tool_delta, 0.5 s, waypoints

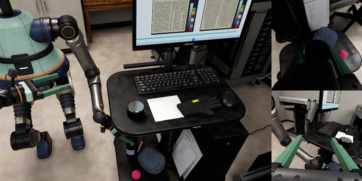R -290 503 646, 75 14 65, 66 0 -75, 80. L -7 948 713, 76 65 -9, -10 -2 -99, 61. Camera 1409, 1 65 76, 100 -1 0

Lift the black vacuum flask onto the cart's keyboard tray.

R500500500 L508568358453500539490
